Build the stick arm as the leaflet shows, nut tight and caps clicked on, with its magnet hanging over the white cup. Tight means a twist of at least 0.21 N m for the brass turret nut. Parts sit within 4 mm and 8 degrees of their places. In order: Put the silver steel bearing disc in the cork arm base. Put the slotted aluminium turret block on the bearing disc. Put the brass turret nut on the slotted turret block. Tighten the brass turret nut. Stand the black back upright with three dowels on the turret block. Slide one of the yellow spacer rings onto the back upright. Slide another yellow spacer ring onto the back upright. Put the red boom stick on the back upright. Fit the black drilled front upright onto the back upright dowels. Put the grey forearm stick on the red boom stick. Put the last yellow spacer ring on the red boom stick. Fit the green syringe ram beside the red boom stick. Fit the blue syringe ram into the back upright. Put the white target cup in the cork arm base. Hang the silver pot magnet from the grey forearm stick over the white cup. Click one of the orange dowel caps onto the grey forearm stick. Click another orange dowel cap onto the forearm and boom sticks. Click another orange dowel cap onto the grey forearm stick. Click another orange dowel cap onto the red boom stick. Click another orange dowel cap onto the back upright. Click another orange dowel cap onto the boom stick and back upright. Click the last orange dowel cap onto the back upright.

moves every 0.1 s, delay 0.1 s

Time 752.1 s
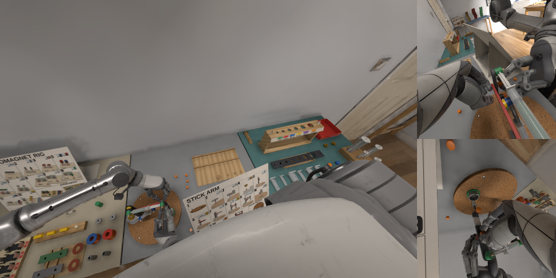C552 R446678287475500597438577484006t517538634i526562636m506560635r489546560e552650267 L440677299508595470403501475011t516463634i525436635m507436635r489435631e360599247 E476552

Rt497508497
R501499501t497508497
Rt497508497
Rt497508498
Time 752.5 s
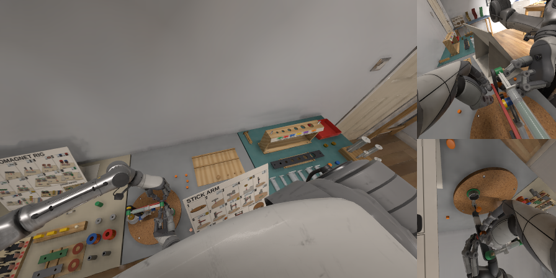C552 R446678288475500597438577484006t517538634i526562636m506560635r489546560e552650267 L440677299508595470403501475011t516463634i525436635m507436635r489435631e360599247 E476552

Rt497508498
Rt497508498
Rt497508497
Rt497508497
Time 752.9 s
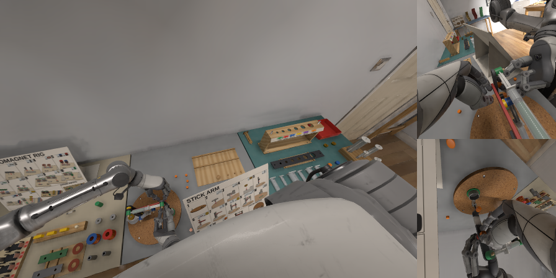C552 R446678288475500597438577484006t517538634i526562636m506560635r489546560e552650267 L440677299508595470403501475011t516463634i525436635m507436635r489435631e360599247 E476552

Rt497511496i498492497m500497498
R501499501t499521492i497487494m500493496r500500501 L501499499
R501499502t500528488i497483493m499489494 L501499498
R501499502t500528488 L502499498
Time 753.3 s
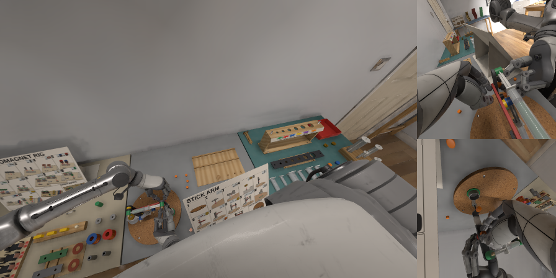C552 R446678288475500597438577484005t517539634i525561635m506559635r489546560e552650267 L439677299508595470403501475011t516463634i525436635m507436635r489435631e360599247 E476552

R501499502t500528488 L502500497
R500500503t499526489i495483493m501495498r500500499 L502500496i501500500
R500500504t499526489i494482492m501502502 L502500496
R499500504t499526488m501506504 L503500495
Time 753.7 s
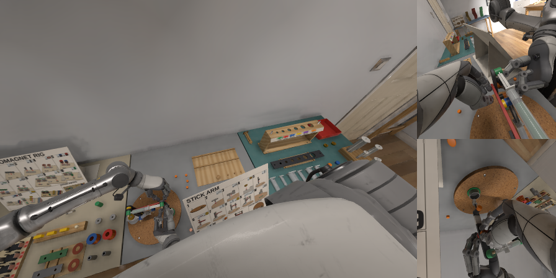C552 R446677289475500597438577484000t517542633i528561635m506549629r489546561e551650268 L439677299508595471403500475011t516463634i524436635m507436635r489435631e359599246 E476552

R499501505t499525489i494481491m501507505 L503499494
R499501506t499526489i494480491 L503499493
R499501507t499526488i495479490m501509505 L503500492i502498501
Rt503527488i498483493m500499500
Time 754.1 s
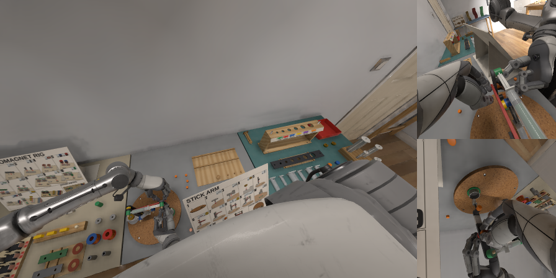C552 R445677289475500597438577484000t517541633i525563636m506548629r489546560e551650268 L439677299508595471403500474010t516463634i524437635m507436635r489435631e359599246 E476552

Rt503527488i498482493 Li503498501
Rt503526488i495486494m500499500
Rt503526488i495485494
Rt503527488 Li503497501
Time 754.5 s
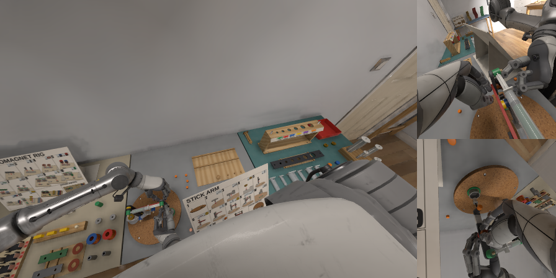C552 R445677289475500597438577484000t517542633i527561635m506548628r489546560e551650268 L439677299508596472403500474010t516463634i524437635m507436635r489435631e359599246 E476552

Rt503527488
Rt503526488 Li503497501
R499501504t503526488 L502500495i504497501
R500501502t503527488 L502499497i504496501
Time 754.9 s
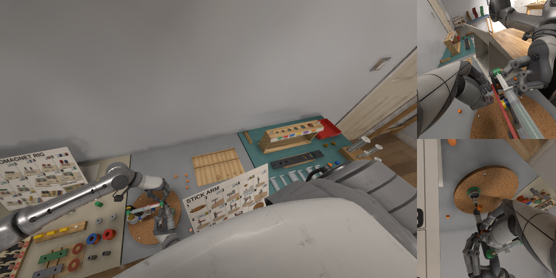C552 R445677289475500597438577484000t517542633i527561635m506548628r489546560e551650268 L439677299508596472403500474010t516463634i524437635m507436635r489435631e359599246 E476552

R501501500t503526488 L501499499
R501501499t502520492i497488496 L501499500
Rt500507498i499496499 L501499500i502497501
Rt500499500i500500499m500500499
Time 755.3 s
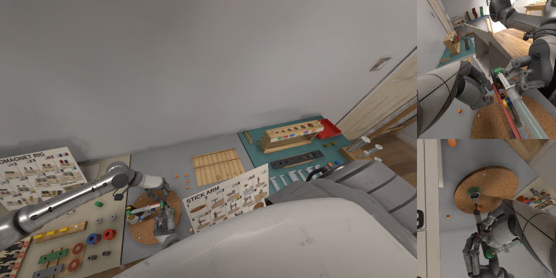C552 R446677289475500597438577485000t517542633i527562636m506548629r489546560e552650267 L439677299508595471403500475011t516463634i527436635m507436635r489435631e359599247 E476552

Rt500499500i500500499m500501499 Li500498501
Rt500499500i500501500m500502500 Li499498501
hold
Rt500498500i499503500m500505501
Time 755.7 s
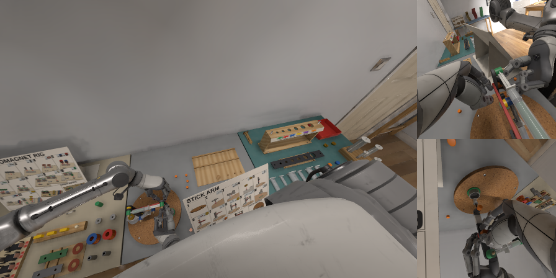C552 R446677289475500597438577485000t517539633i528563635m506548628r489546560e552650267 L439677299508595470403501475011t516463634i527435636m507436635r489435631e360599247 E476552

Rt499493500i500508500m500516504r500499503 Li499499500
Rt498488500i500511500m501524506r500498506 Li499500500
Rt498489500i498510500m501528507r500497507
Rt499496501i498503500m501519505r500498507 Li500501499
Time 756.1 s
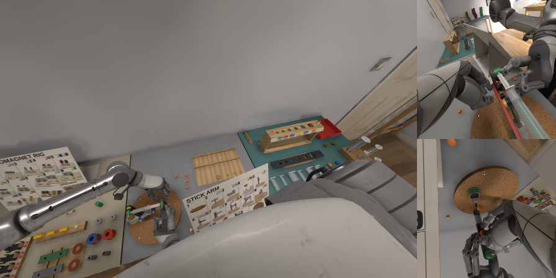C552 R446677289475500597438577484016t516533633i527570635m506560631r489545563e551650267 L439677299508595470403501475012t516463634i525434636m507436635r489435631e360599247 E476552

Ri499499500m501504502r500499505 Li500502499
R502500498i500497500m500496500
R503500494m500494500r500500502 L501499502
R504500489 L500499504
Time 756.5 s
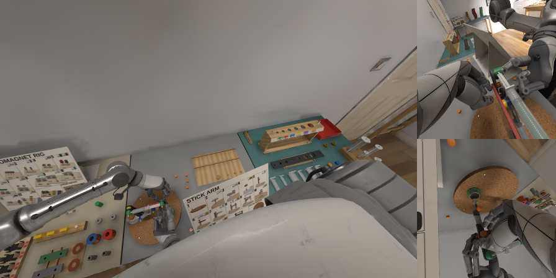C552 R446678288475500597438577484029t515529634i526572635m507575635r489543570e552650267 L439677299508595470403501475011t516463634i525436635m507436635r489435631e360599247 E476552

R505499483 L500499503
R506499479
R505499485
hold
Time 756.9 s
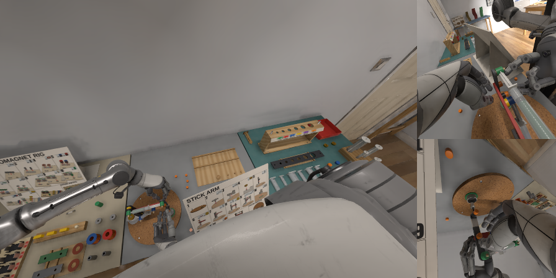C552 R448678281475500597438577484026t515529634i525571635m507572636r489543571e553650262 L439677300508595470403501475011t516463634i525436635m507436635r489435631e360599248 E476552

hold
hold
hold
R505493489496500502500e504500498
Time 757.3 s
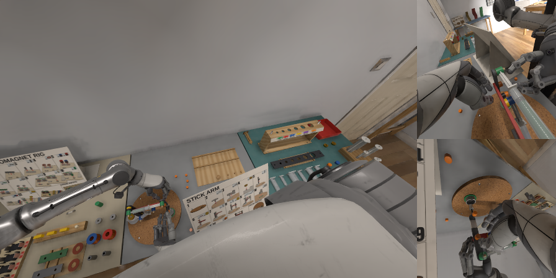C552 R448678281475500597438577484026t515529634i525571635m507572636r489543571e553650263 L439677300508595470403501475011t516463634i525436635m507436635r489435631e360599248 E476552

R508484480492500504500t500502500i500499500m500498500
R508472487489498508500i500501500m500499499
R507463500488497511500t501509498i500496499m500495498r500500499
R506458511488497512500t500501500i500499500m500498500r500501500
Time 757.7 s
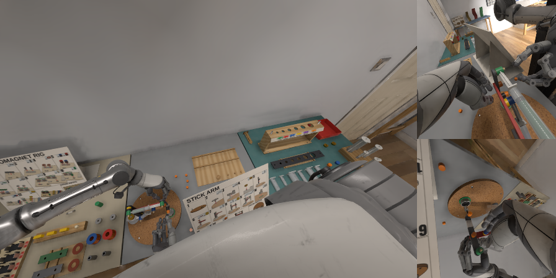C552 R450672276474508596434571476024t515531634i525571635m507570635r489543571e557650261 L439677300508595470403501475011t516463634i525436635m507436635r489435631e360599248 E476552

R504456516488497513500t500503499m500499500e515497519
R504455520488496513500t500509497i499497499m500497499r500500498e513497524
R504457523488496513500t500499500i500499500m500501500r500499500e513496526
R506462528487496512500t500503500i500498500m500498500r500500499e514494531
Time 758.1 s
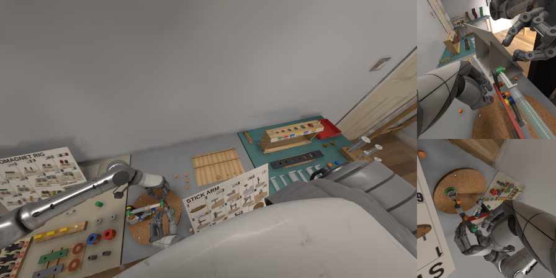C552 R451652283464523591424549458013t517539632i525568634m507567634r489544570e565648271 L439677300508595470403501475011t516463634i525436635m507436635r489435631e360599247 E476552

R509467534486496510500t500507498i500496499m500496499r500501497
R513477542485495506500t501512497i499494499m500493498r500500497
R515488548485494503500t499494502i500502501m500503501r500500502
R516499549486493499500t498489503
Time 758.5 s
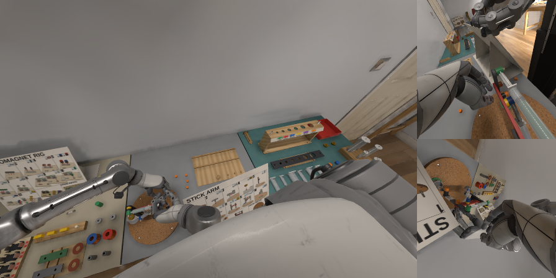C552 R454641296456535583422530446004t518544631i525564634m507563633r489544568e571644285 L439677300508595470403501475011t516463634i525436635m507436635r489435631e360599248 E476552

R516508549487493496500r500500503
R516515547487494494500
R515520546487494492500
R513524544487495491500
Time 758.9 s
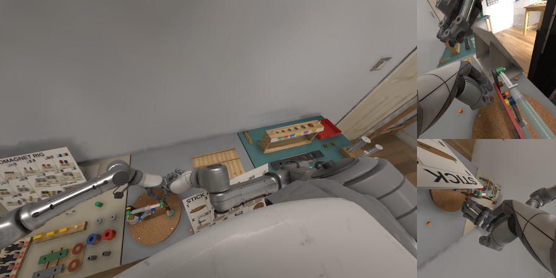C552 R460644316450552569429521433019t516533634i525569636m507569635r489544571e584629310 L439677300508595470403500475011t516463634i525436635m507436635r489435631e360599247 E476552

R510527542487496490500
R505529538486497489500
R500529533485498489500
R494530526485500488500
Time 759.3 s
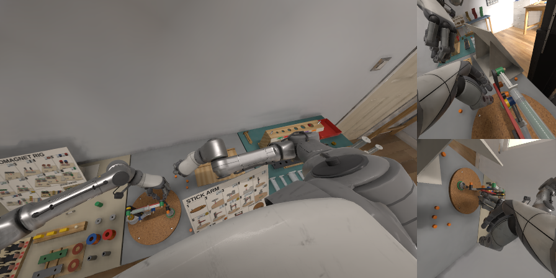C552 R464658335456573552437516424020t516533634i525569636m507569635r489544571e585606334 L439677300508595470403500475011t516463634i525436635m507436635r489435631e359599247 E476552

R490530520485502488500
R485529512485503488500
R481529506485504489500
R479530502486505489500
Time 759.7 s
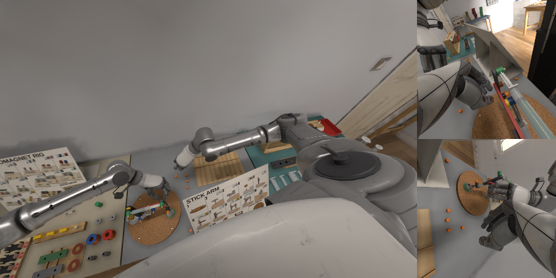C552 R460672343471589535436509423020t516533634i525569636m507569635r489544571e570601344 L439677300508595470403500475011t516463634i525436635m507436635r489435631e360599247 E476552

R477530500487506489500
R477531498487506489500
R478532498486506489500
R479536499486506490500
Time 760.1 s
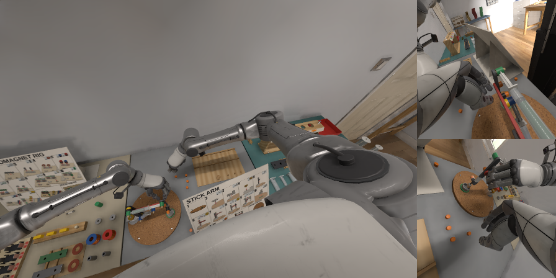C552 R452685343487597520432505427020t516533634i525569636m507569635r489544571e555603346 L439677300508595470403500475011t516463634i525436635m507436635r489435631e360599247 E476552

R482538500486505492500
R490536499491504495500
R497530499496502498500
R501518499
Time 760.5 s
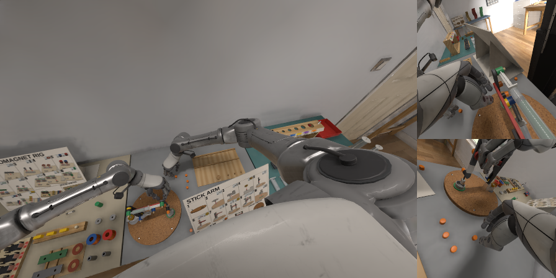C552 R445703342500600500427500432020t516533634i525569636m507569635r489544571e535611339 L440677300508595470403501475011t516463634i525436635m507436635r489435631e360599246 E476552

hold
hold
hold
hold
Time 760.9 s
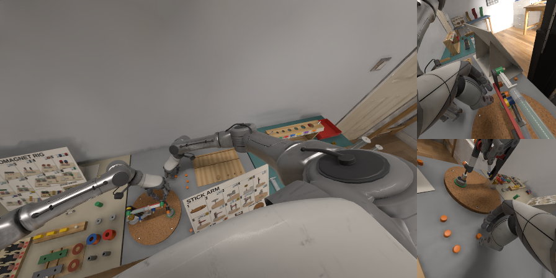C552 R445706342500600500427500432020t516533634i525569636m507569635r489544571e533612339 L439677300508595470403501475011t516463634i525436635m507436635r489435631e360599247 E476552

hold
hold
R501505499
R501512499
R501513499
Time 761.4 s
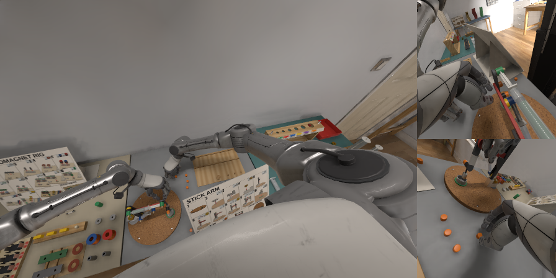C552 R445708342500600500427500432020t516533634i525569636m507569635r489544571e533613338 L439677300508595470403501475011t516463634i525436635m507436635r489435631e360599247 E476552

R501510500500500500500
R501508499
R502507499
R502504499
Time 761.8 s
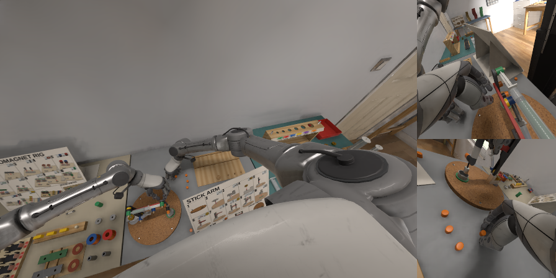C552 R445713342500600500427500432020t516533634i525569636m507569635r489544571e530615335 L439677300508595470403501475011t516463634i525436635m507436635r489435631e360599247 E476552

hold
Rt501503500i500496500m500497500
Rt501505500i500495500m500495500
Ri500494500
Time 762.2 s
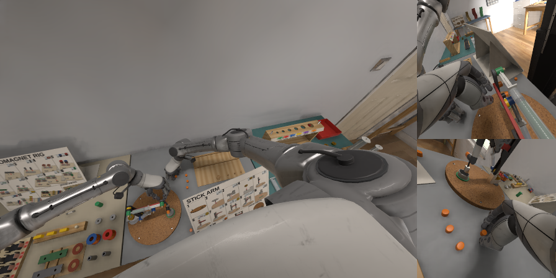C552 R444713342500600500427500432018t516534634i525568636m507568635r489544571e529615335 L439677300508595470403501475011t516463634i525436635m507436635r489435631e360599247 E476552

Rt501505500i500493499m500495500
R502500499t501504500i500493499m500495500
Rt500499500i500497499m500495500
Ri500499500m500495500
